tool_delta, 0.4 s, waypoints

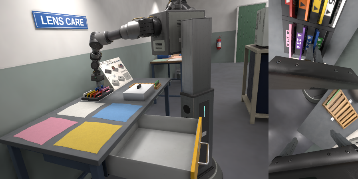R 236 163 1742, 0 100 0, -85 1 -52, 110. L -354 391 1515, 0 100 0, -92 0 39, 5. Base. Camera 1288, -3 28 96, 99 10 0

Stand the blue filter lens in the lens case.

R500500500 L500500511500500500495 B500500500
